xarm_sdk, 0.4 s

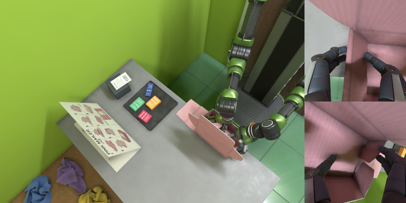R 601 -20 47, 40 -34 -85, 45 -74 50, 100, tips 0 -56 145, 12 63 145, -12 59 147. L 621 143 42, 60 0 -80, -1 -100 -1, 40, tips 0 30 144, 12 -27 146, -12 -27 145. Base. Camera 1033 159 1304, -23 -38 -90, -71 70 -12
right.set_servo_cartesian([601.0, -19.7, 47.3, 149.4, -8.0, 35.8])
right.set_gripper_position(671)
right.move_thumb(0.0, -55.6, 145.3)
right.move_index(11.5, 63.2, 145.4)
right.move_middle(-11.5, 59.0, 146.7)
left.set_servo_cartesian([621.0, 142.7, 42.0, -179.6, -37.0, -0.6])
left.set_gripper_position(270)
left.move_thumb(0.0, 30.2, 144.5)
left.move_index(11.5, -26.8, 145.6)
left.move_middle(-11.5, -27.1, 145.5)
base.move(0.0, 0.0, 0.0)

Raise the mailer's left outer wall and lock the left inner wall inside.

right.set_servo_cartesian([601.6, -25.6, 32.8, 147.9, -7.0, 36.0])
right.set_gripper_position(672)
right.move_thumb(0.0, -59.4, 145.6)
right.move_index(11.5, 56.2, 147.0)
right.move_middle(-11.5, 57.6, 146.9)
left.set_servo_cartesian([626.9, 148.2, 35.9, -185.1, -38.2, 3.9])
left.set_gripper_position(135)
left.move_thumb(0.0, 25.4, 144.6)
left.move_index(11.5, -23.0, 145.7)
left.move_middle(-11.5, -22.9, 145.5)
base.move(-0.1, 0.1, 0.0)
